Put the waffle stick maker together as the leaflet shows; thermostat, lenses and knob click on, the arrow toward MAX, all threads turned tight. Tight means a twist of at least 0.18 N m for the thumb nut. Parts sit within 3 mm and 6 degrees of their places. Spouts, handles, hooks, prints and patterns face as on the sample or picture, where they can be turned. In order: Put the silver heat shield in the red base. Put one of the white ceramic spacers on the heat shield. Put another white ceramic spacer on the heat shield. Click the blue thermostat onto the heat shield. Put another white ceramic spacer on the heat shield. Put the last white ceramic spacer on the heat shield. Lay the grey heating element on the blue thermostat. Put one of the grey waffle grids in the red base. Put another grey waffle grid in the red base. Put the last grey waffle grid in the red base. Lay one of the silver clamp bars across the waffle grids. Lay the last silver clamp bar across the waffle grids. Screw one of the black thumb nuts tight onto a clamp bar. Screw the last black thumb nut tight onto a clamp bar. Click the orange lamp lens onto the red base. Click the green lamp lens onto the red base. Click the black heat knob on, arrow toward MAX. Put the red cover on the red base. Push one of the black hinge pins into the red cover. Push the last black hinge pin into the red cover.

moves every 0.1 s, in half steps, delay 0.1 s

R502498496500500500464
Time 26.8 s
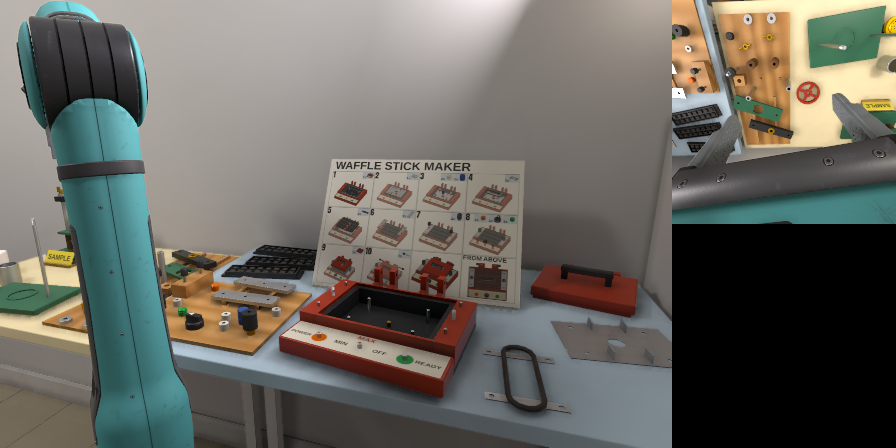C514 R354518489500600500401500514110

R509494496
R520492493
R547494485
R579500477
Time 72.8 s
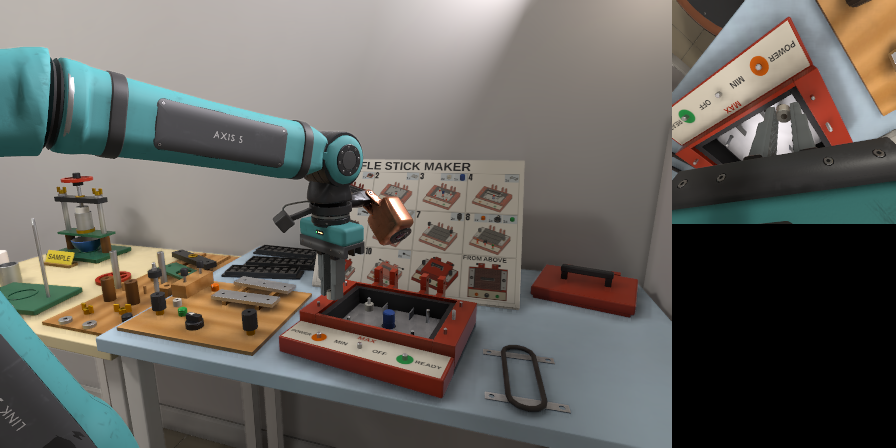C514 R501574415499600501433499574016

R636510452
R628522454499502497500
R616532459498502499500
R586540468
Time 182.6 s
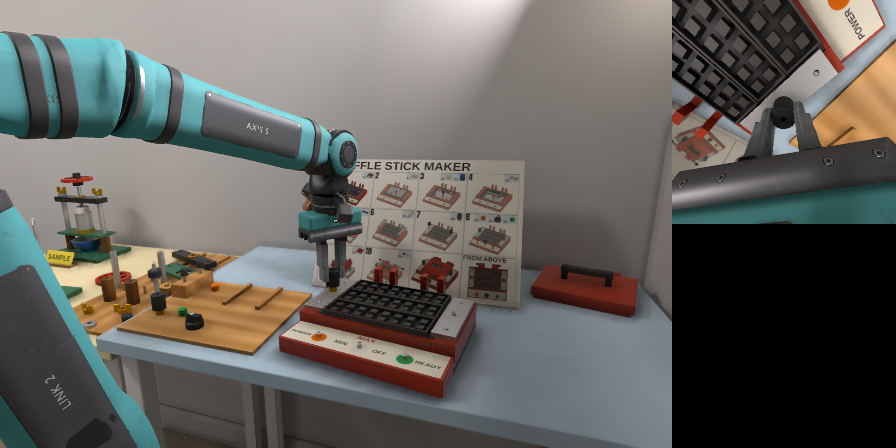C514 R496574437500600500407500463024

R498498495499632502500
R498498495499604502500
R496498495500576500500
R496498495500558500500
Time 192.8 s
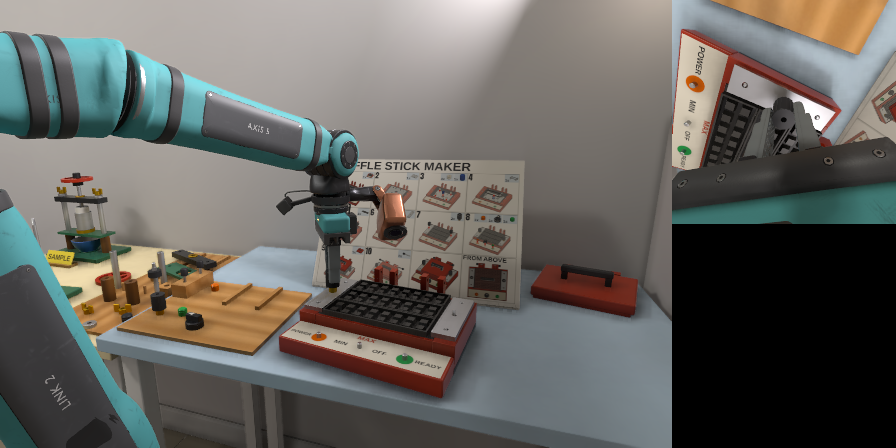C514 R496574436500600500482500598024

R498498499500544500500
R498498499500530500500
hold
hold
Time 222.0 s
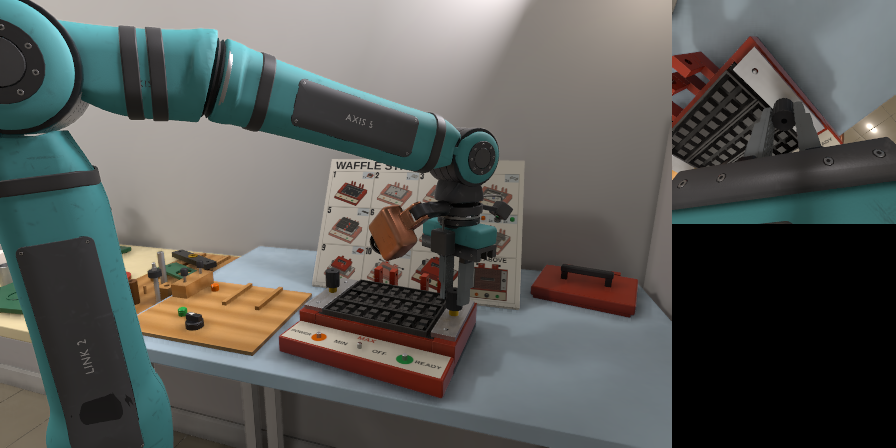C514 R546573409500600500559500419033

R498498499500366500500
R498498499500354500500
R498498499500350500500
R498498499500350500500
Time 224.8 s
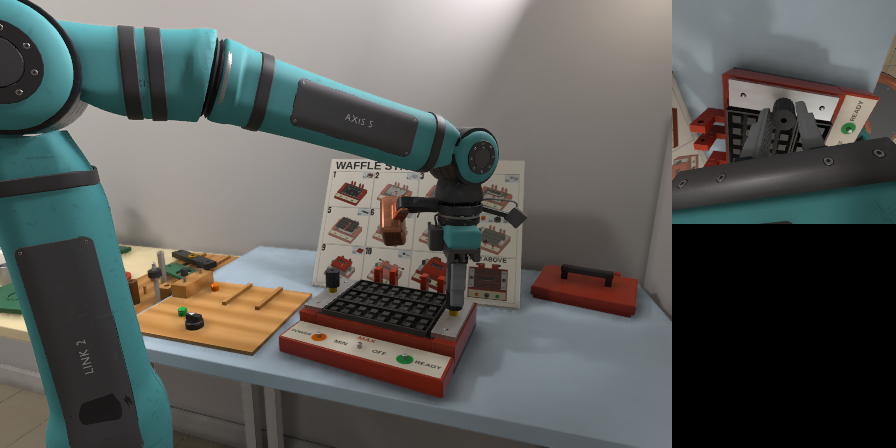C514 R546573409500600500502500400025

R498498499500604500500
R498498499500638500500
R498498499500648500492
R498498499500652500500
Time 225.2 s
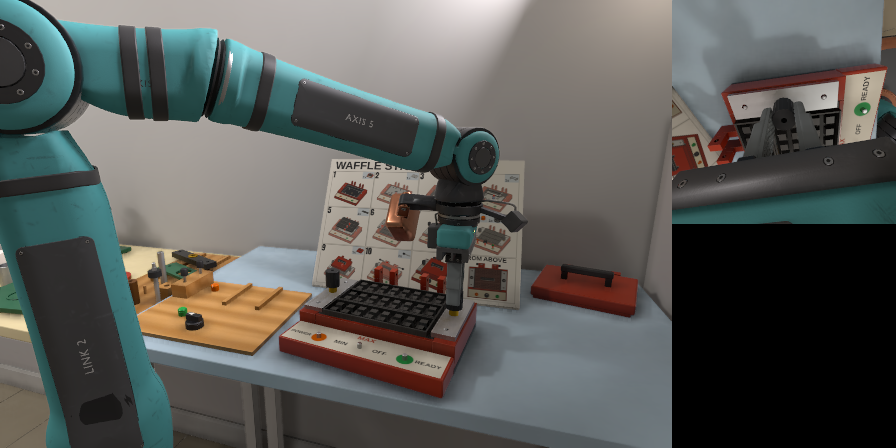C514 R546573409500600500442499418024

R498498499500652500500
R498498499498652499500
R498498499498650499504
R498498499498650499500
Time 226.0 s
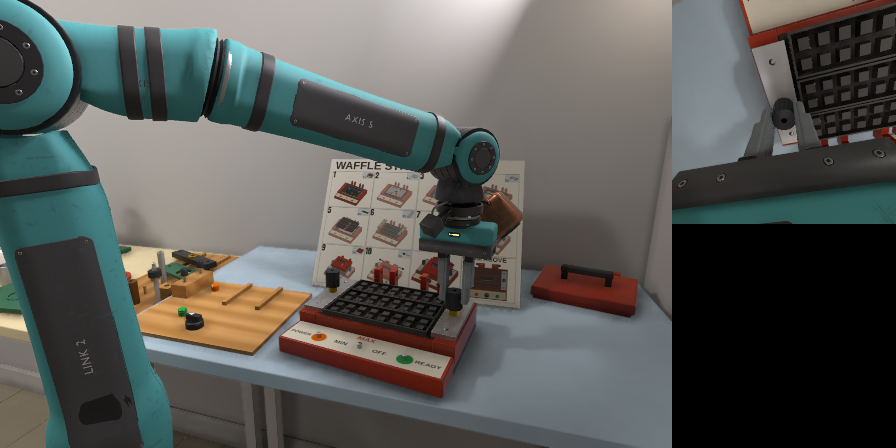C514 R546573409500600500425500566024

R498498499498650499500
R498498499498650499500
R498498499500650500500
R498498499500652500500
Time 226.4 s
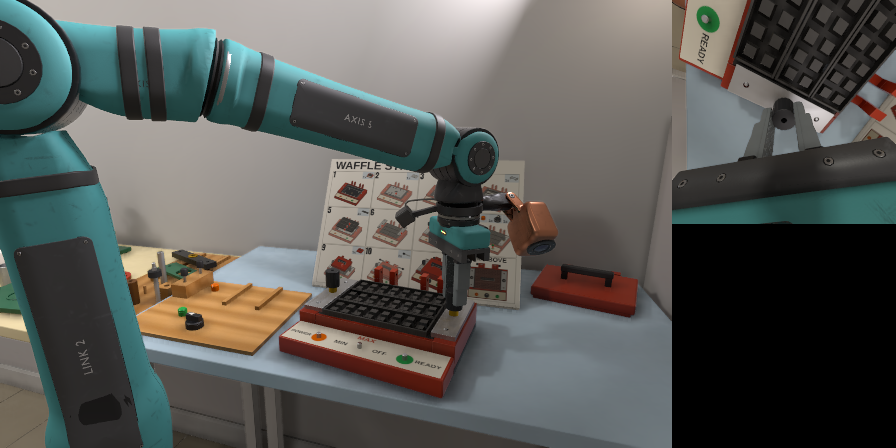C514 R546573409500600500498500600024

R498498499500652500500
R498498499499652502500
R498498499499652502500
R498498499500650500500
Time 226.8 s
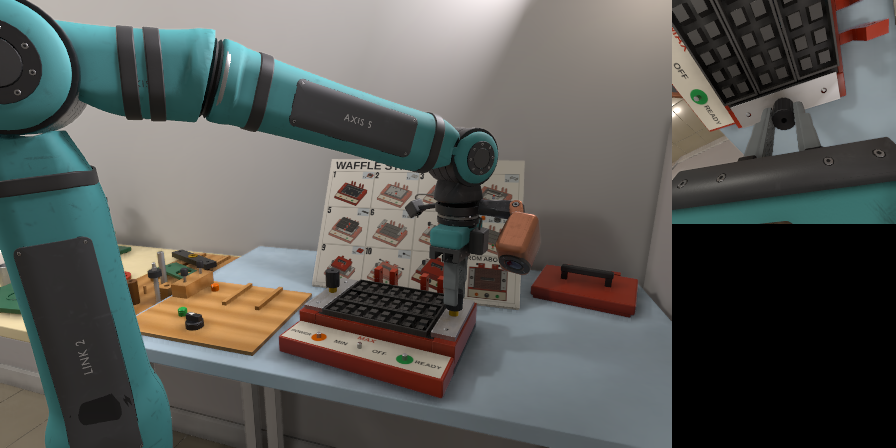C514 R546573409501600500573500568024

R498496499500650500500
R498496499500650500500
R498496499500652500500
R498496499500652500500
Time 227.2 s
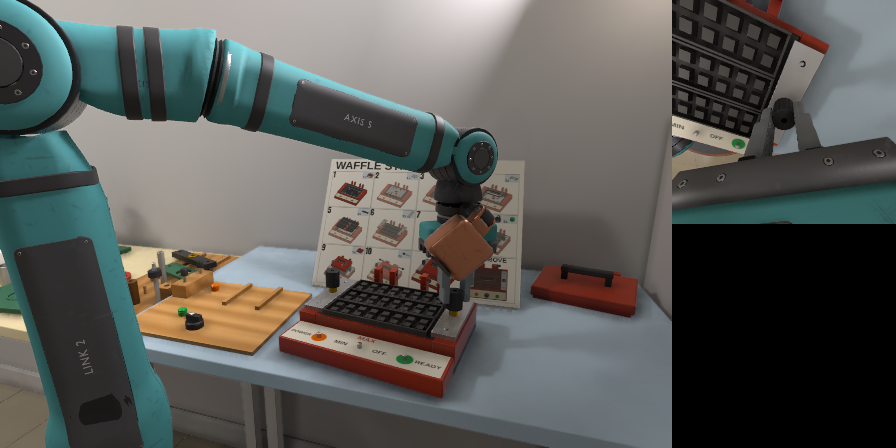C514 R546574409501600500600499492024

R498496499500652500500
R498496499500644500500
R498496499500604500500
R498496499500560500500
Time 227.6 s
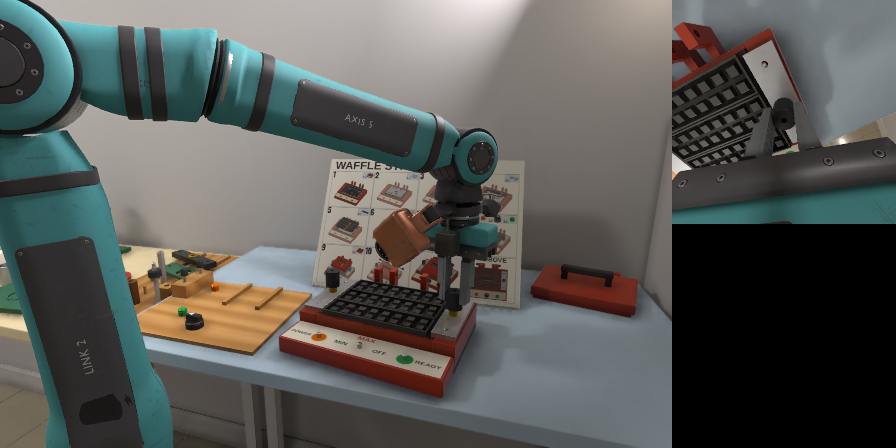C514 R546574409500600499565499424024

hold
hold
hold
hold
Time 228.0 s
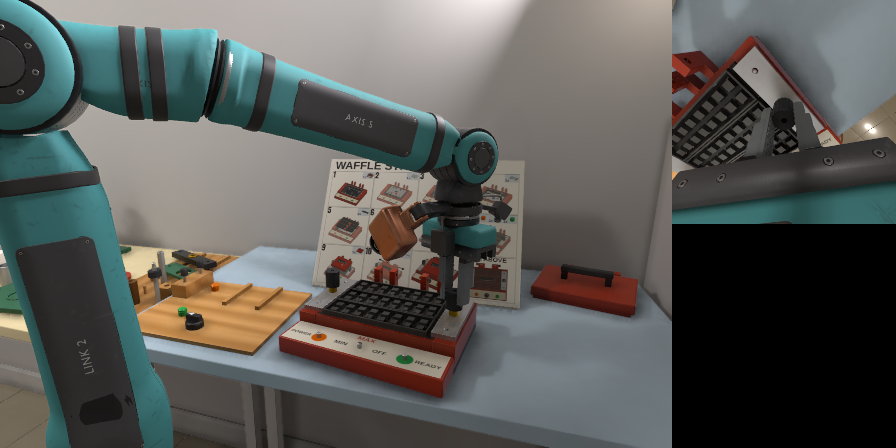C514 R546574409500600499556499417024

R498496499502454501510
R498496499502406501509
R498496499502368501500
R497498496500354500500
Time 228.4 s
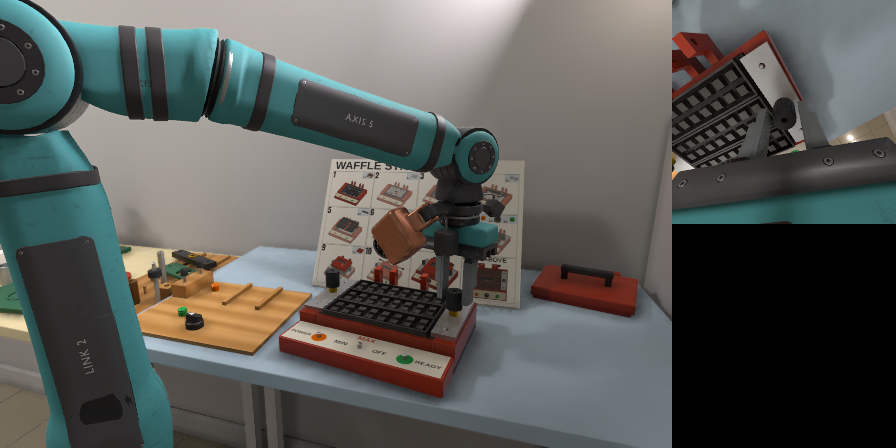C514 R546573409500600500583500444033

R497498496500350500500
R496498498500350500500
R498498499500350500500
R498498499500350500500
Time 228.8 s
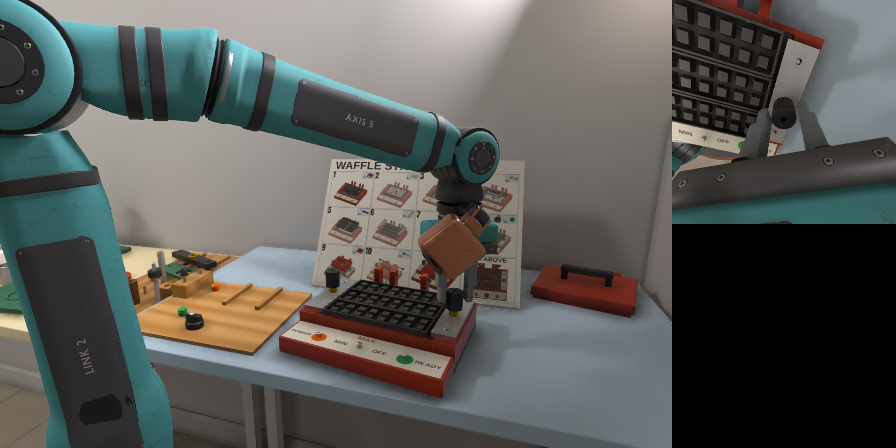C514 R546573409499600500597501523033

R498498499500350500500
R498498499500350500500
R498498499501350498500
R498498499501348498500
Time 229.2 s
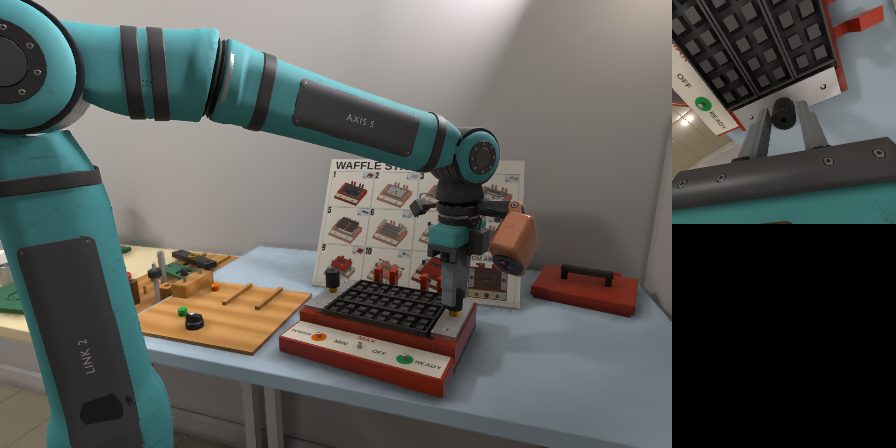C514 R546573409499600499548501587033

R496498498501348498500
R496496498500348500500
R497496496500350500500
R499496497502350501500
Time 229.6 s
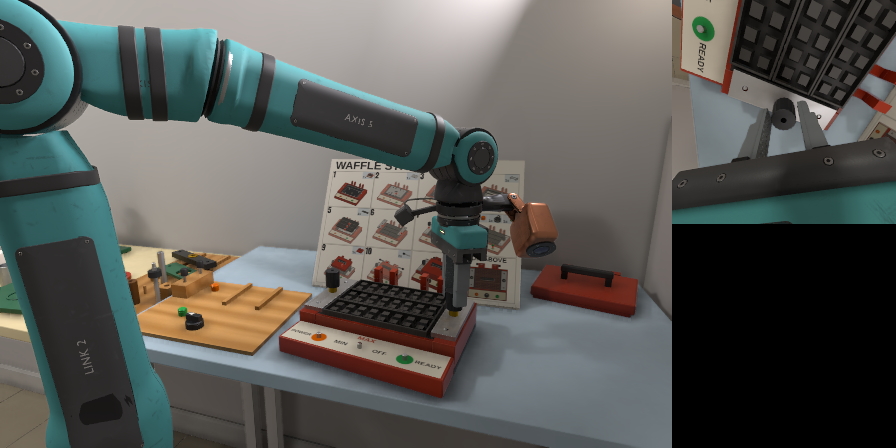C514 R546573409500600499467501594033

R499498497502350501500
R498498499502350501500
R498498499500350500500
R498498499500350500500
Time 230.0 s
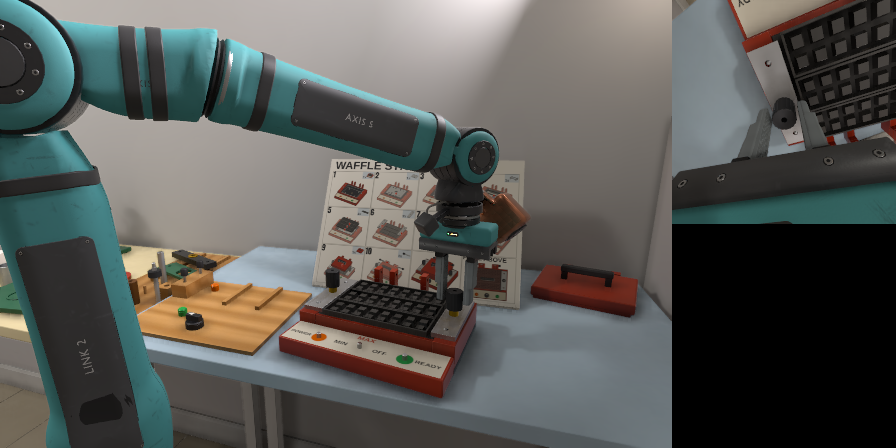C514 R546573409500600499408500540033

R498498499500350500500
R498498499502364501485
R498498499502442501500
R499498497500532500500
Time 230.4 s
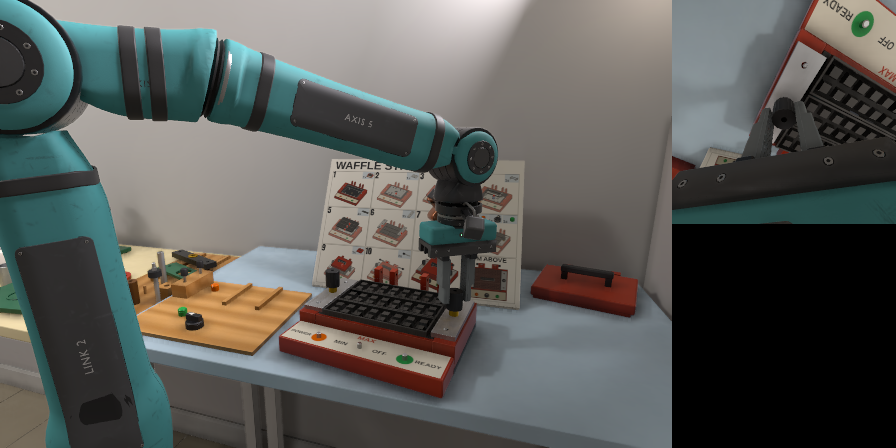C514 R546573409500600500405500469025

R499498497500604500500
R499498497500638500500
R499498497500648500491
R499498497500652500500
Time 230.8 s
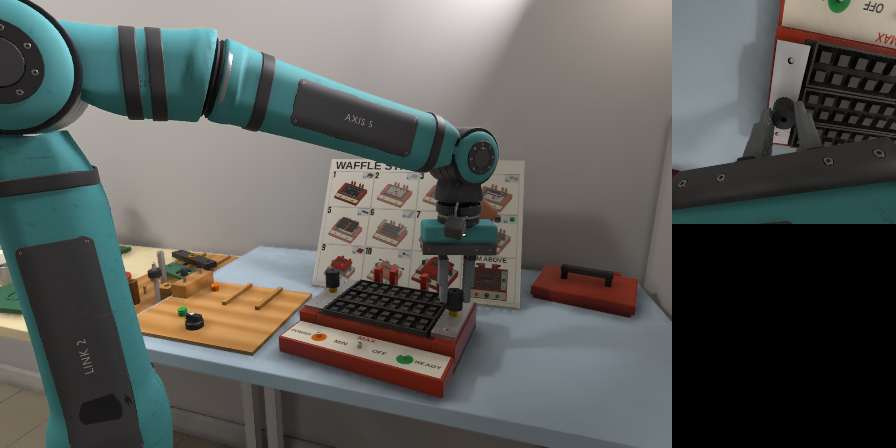C514 R546573409500600499405500531025

R498498499500650500500
R498498499500650500500
R498498499500650500500
R498496499501650498500
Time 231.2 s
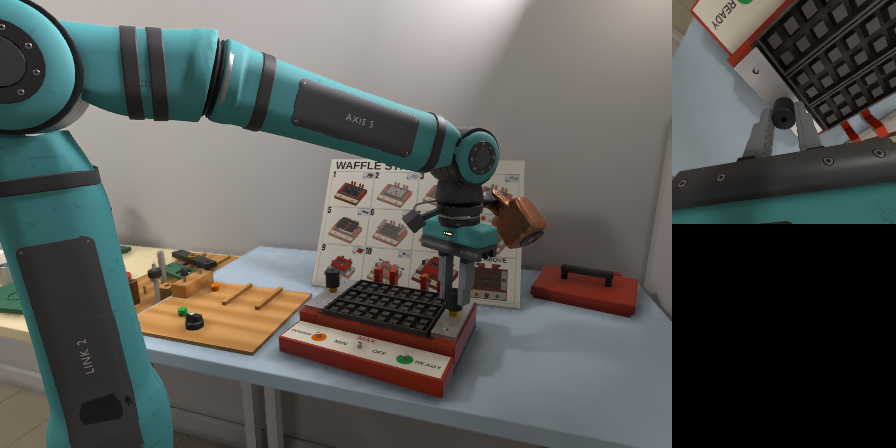C514 R546574409500600500459500591025

R498496499500650500500
R498496499498650499500
R498496499498652499500
R498496499498652499500
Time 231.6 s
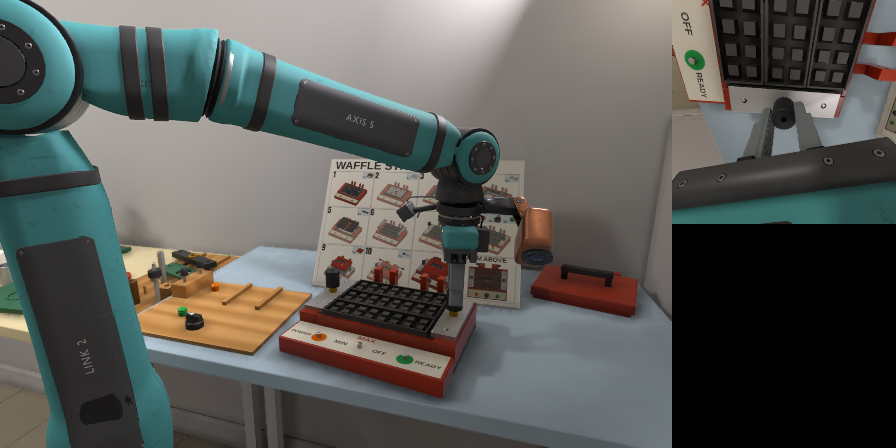C514 R546574409500600500540500592025

R498496499498652499500
R498496499498650499500
R498496499498650499500
R498498499500500500500
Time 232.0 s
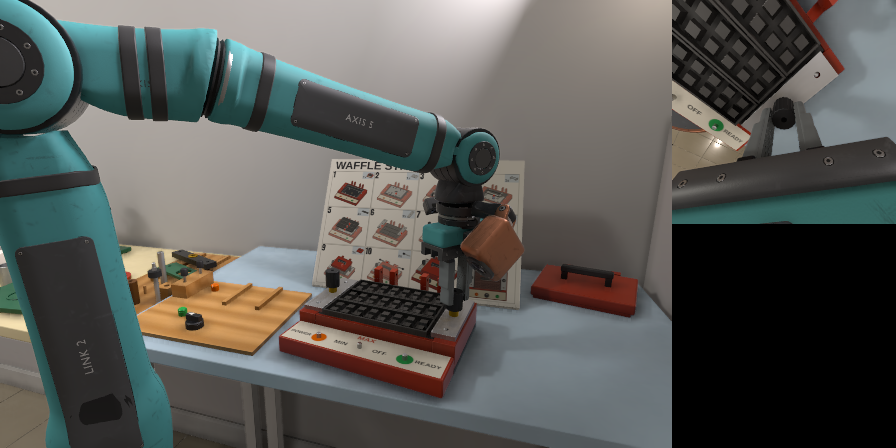C514 R546574409500600500594500533025

hold
hold
hold
hold
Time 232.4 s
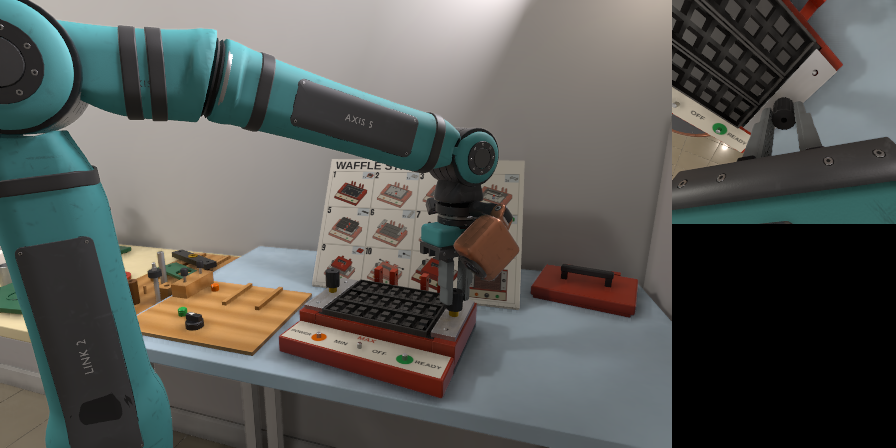C514 R546574409500600500587500550025

R498498499502500501500
R498498499502524501500
R498498499500546500500
R498498499500544500500
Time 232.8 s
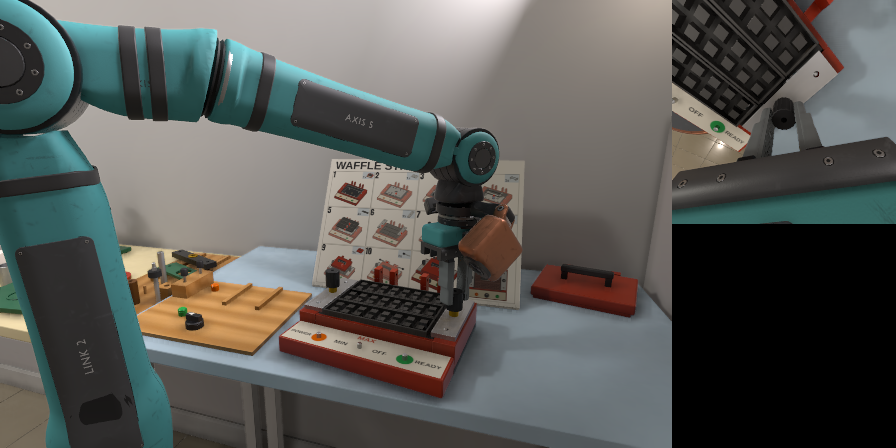C514 R546574409500600500591500542025

R498498499500530500500
hold
hold
hold
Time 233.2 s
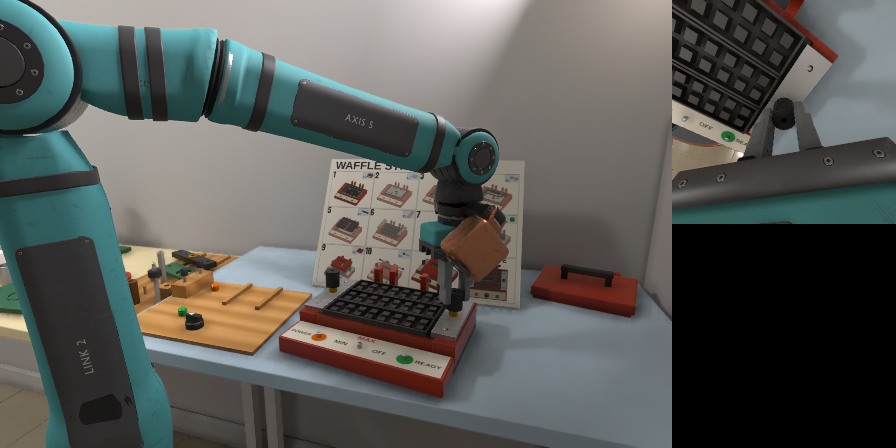C514 R546574409500600500595500530024

hold
R499498497500534500500
R499498497500570500500
R499498497500600500490
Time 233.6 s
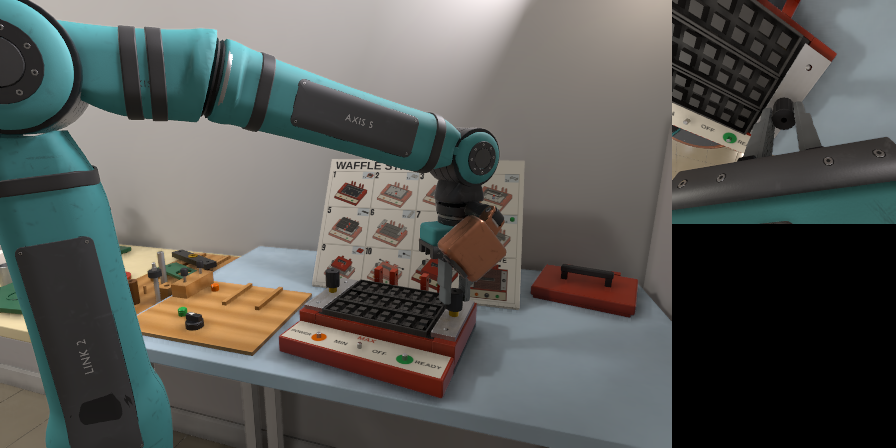C514 R546574409500600500599500517024

R498498499500612500500
R498498499500474500500
hold
hold
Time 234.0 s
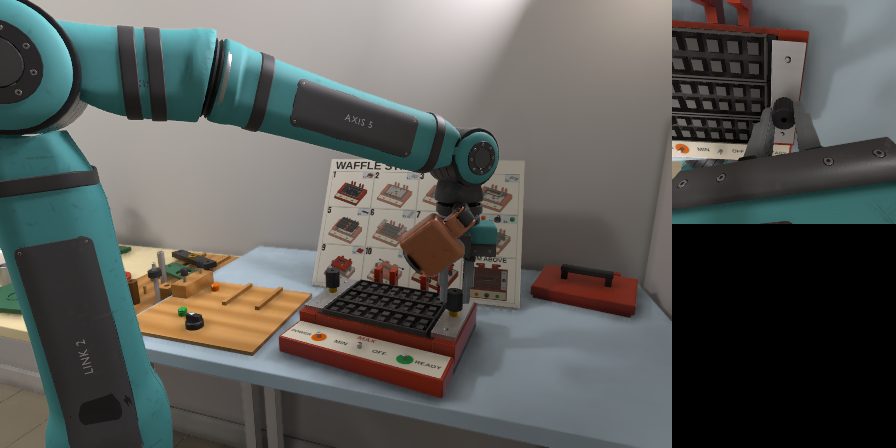C514 R546574409500600500600500491023

hold
hold
R498498499500520500500
R498498499500544500500
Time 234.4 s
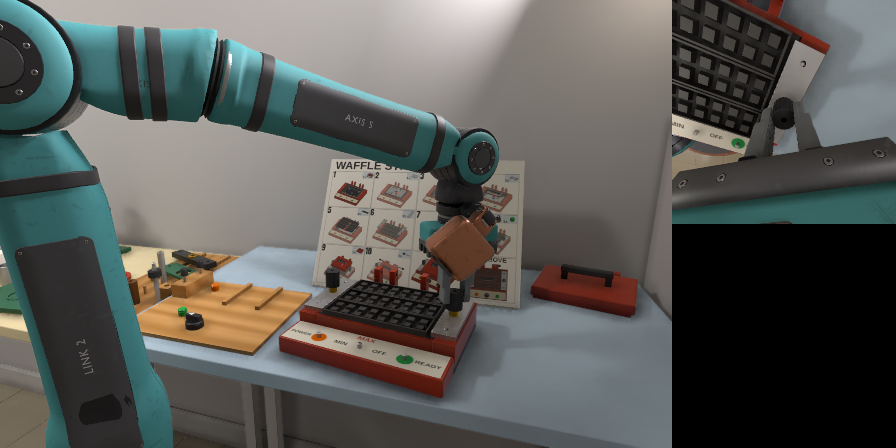C514 R546574409500600500599500512023

R498498499500546500500
R498498499500532500500
hold
hold
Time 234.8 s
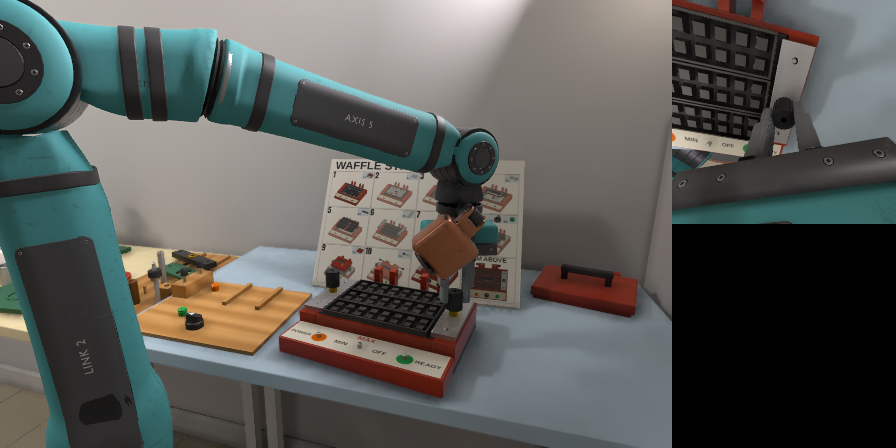C514 R546574409500600500600500494023

hold
hold
R498498499500502500510
hold
hold
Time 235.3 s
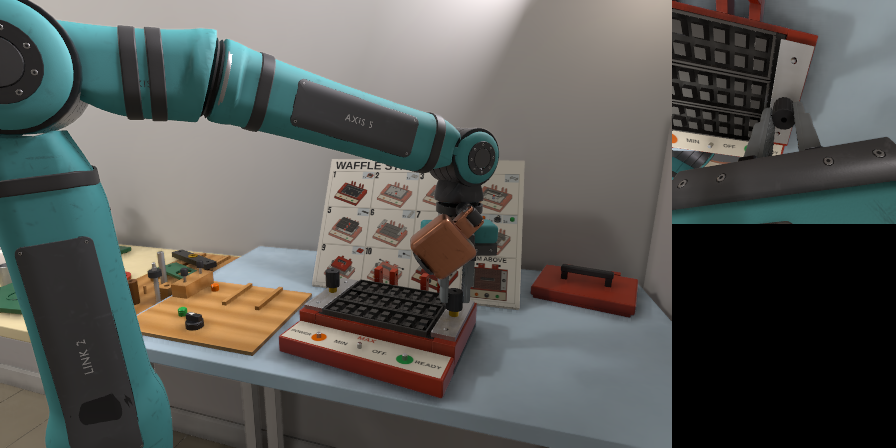C514 R546574409500600500600500493033

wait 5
R496496498
hold
hold
R496484498
R496470500
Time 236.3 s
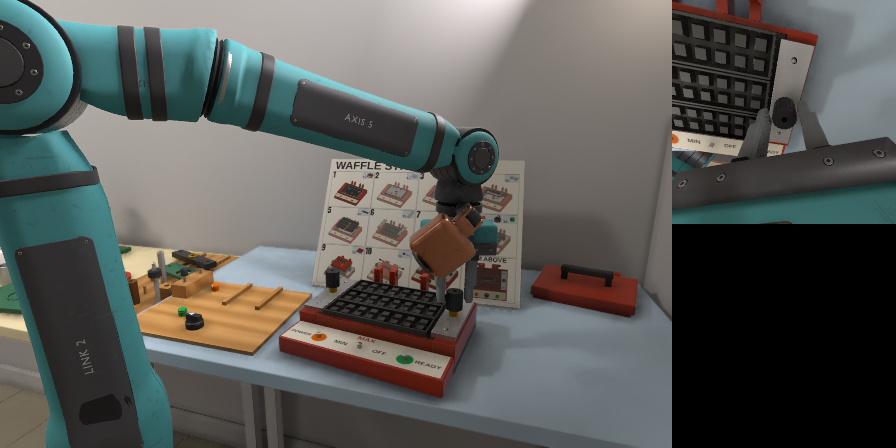C514 R546573409500600500600500492033

R486452504500494500500
R473440512500486500500
R441444529500474500500
R410456547500462500500
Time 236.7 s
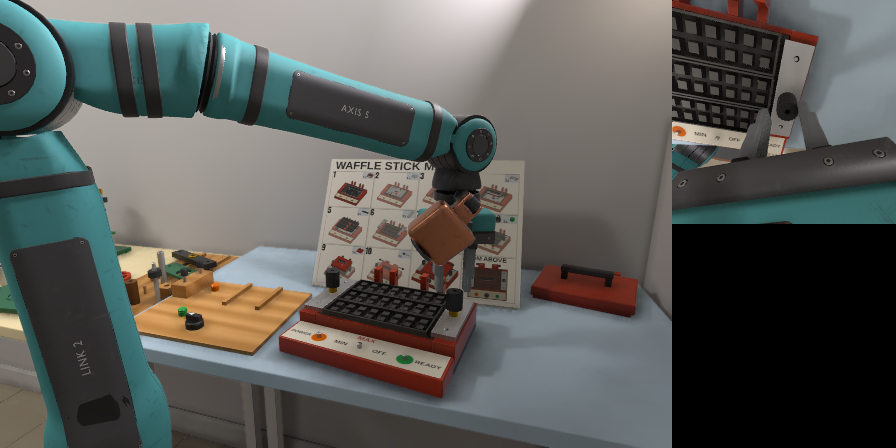C514 R544566410500600500600500496033

R385470560502454501500
R372480567502450501500
R367490568502448501500
R364494569502446501504
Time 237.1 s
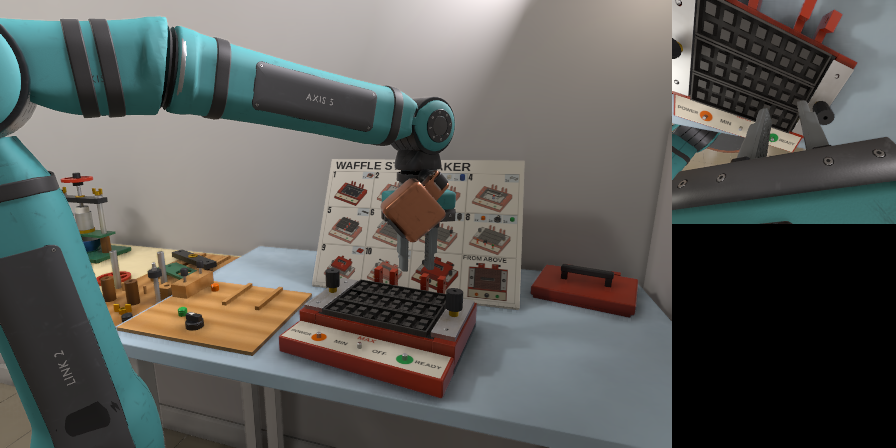C514 R526562419500600500598500520033

R364498569502446501500
R364498569502448501500
R366500570502448501500
R366500570502448501500
